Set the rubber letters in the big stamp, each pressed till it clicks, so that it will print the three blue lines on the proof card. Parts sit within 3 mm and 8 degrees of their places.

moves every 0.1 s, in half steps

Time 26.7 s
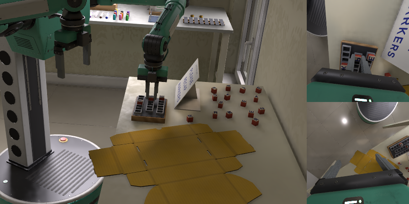C528 R446622528500600501548499588110e358581500 L507679598500600500600500492019e530599684

hold
L499512504
L499500504
L499498504
hold
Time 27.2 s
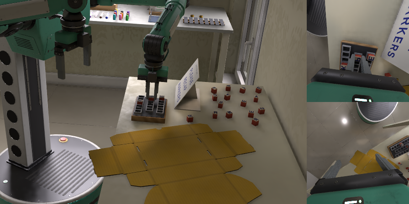C528 R446623528500600501548499588110e358582500 L507679598500600501600500491019e530599684

hold
hold
hold
hold
L497518503
L497534503
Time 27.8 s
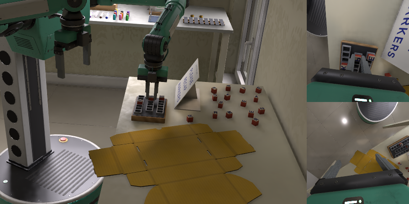C528 R446622528500600501548499588110e358581500 L507679598501600500600500492019e530599684

L496538505
L496532505
L496516505e498502493
L496500505
L496496505
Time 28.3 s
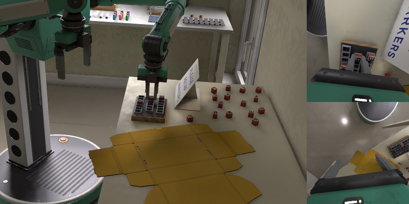C528 R446623527500600501548499588110e358582500 L507680598500600500600500491019e530598684

hold
L497496503
hold
L499496502502502501512
hold
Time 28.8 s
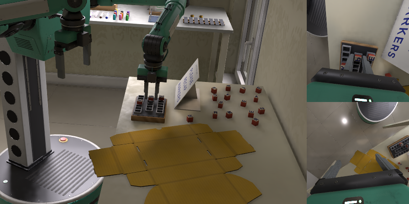C528 R446622528500600501548499588110e358582500 L507679598500600501600500491031e530598684

L499498502500500500500
L500498503
L500494503
L500474503
L503452500
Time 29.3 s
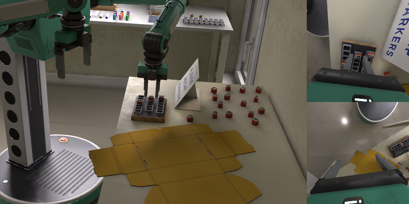C528 R446622528500600501548499588110e358582500 L507675598500600501600500491031e530597684

L521444484500504500500
L547450466500510500500
L580464452500514500500e492494467
L605476445500514500500e489502457
L619484449500514500500e488512456
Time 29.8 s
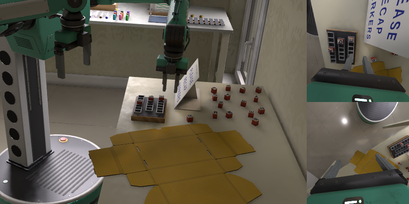C528 R446622528500600501548499588110e358581500 L527665586499600501598501481031e528594678

L625494461498514499500e488520456
L627500477498514499500e487522460
L626506491498514499500e487528460
L614514502498512499500e487532460
L593520508500510497500e486532461
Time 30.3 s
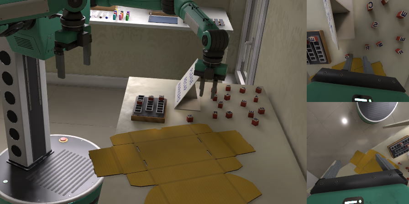C528 R446622528500600501548499588110e358581500 L560667582499600501595502469031e525600668

L565524510500508497500e488530468
L536524510e491520479
L518514507e493512489
L506504505
hold
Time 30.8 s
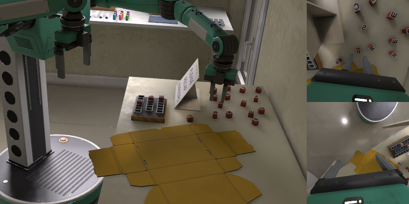C528 R446622528500600501548499588110e358581500 L568671583500600501594501466031e523604664

hold
L499502502500464500500
L500504503500424500500
L499506504501406498500
Re506500500 L499506504500400497500e496500492
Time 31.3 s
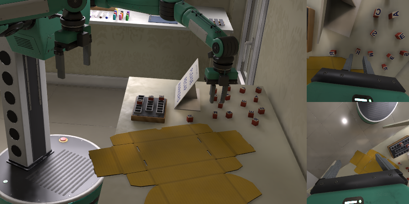C528 R446622528500600501548499588110e358581500 L568672583500600502598500522031e523605663

L497508503498398499500
L497508503500398500500
L497512503500396500500e496506489
L500514503498400499500e496502492
L500518503498410499500
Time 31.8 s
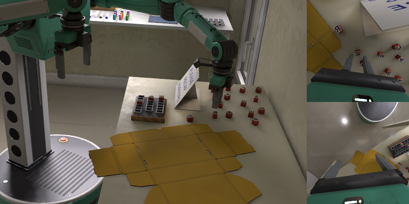C528 R446622528500600501548499588110e358582500 L568676583500600501538499593031e523605663

L497520503500428500500
L497514503500458500500
L499504502500486500500
hold
hold
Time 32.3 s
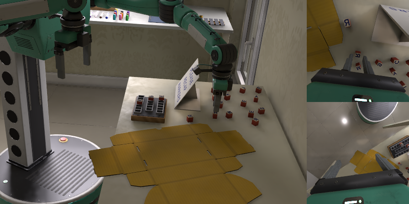C528 R446622528500600501548499588110e358582500 L568679583500600501512499599031e523607663

L497512503500498500500
L497526503498496499500
L496530502
L497522503
L497512503
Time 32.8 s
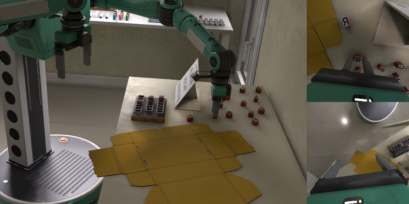C528 R446622528500600501548499588110e358582500 L568685583500600501510499600031e523610662

L497502503500500500500
hold
L500496503500500500469
hold
hold
L497498503
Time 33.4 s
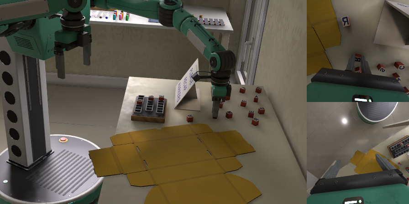C528 R446622528500600501548499588110e358581500 L568685583500600501510499600019e522610662

hold
hold
L499474502
L496448502500504500500
L475434502503526503500e505462504
L448434500506552505500e500458506
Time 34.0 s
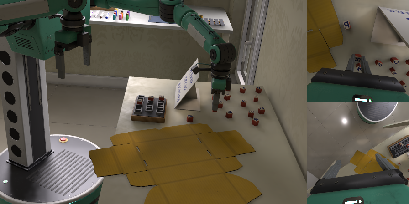C528 R446622528500600501548499588110e358582500 L565677583500600502518498598019e523605664

L416444497506572508500e502464510
L390460496507580511500e502474510
L379474494505580512500e499480502
L373486495504582514500
L372492493503582515500
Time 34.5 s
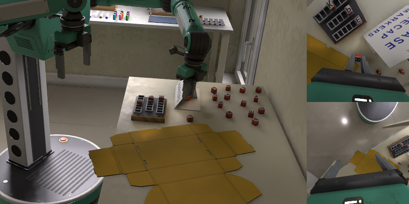C528 R446622528500600501548499588110e358582500 L536667581495599509580499560019e524597667

L375500493503578515500
L385510494501574517500e488510471
L400516494501566517500
L427522496500548513500
L454524498499532507500
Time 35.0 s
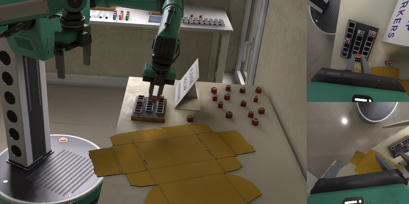C528 R446622528500600501548499588110e358582500 L508670578489598516599511500019e522600661

L480514502499516504500
hold
hold
L499514504
L499528507501500498500
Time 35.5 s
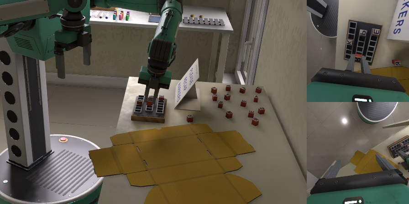C528 R446622528500600501548499588110e358582500 L505673578488598516599513492019e522602660

L500526506
L500514503
L500506500
L501502498498500499500
L503504497491500495500
